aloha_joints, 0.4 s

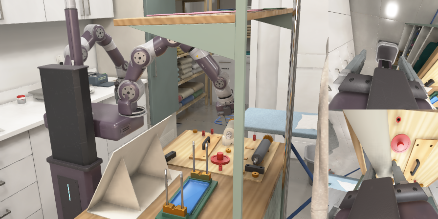R joints 70 22 26 94 17 26 79, 245 -597 186, 20 -16 -97, -26 94 -21, 47. L joints -8 24 19 100 0 36 8, 444 134 178, 0 0 -100, 0 -100 0, 94. Torso joints 762. Base. Camera -1117 -1024 693, 83 47 -28, 48 -88 -5
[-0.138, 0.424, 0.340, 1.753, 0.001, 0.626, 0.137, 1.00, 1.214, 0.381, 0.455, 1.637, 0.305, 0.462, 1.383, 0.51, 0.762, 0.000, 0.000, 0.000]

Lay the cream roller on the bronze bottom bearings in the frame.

[-0.137, 0.425, 0.340, 1.752, 0.001, 0.625, 0.136, 1.00, 1.485, 0.170, 0.450, 1.792, 0.282, 0.568, 1.133, 0.40, 0.763, 0.000, 0.000, 0.000]
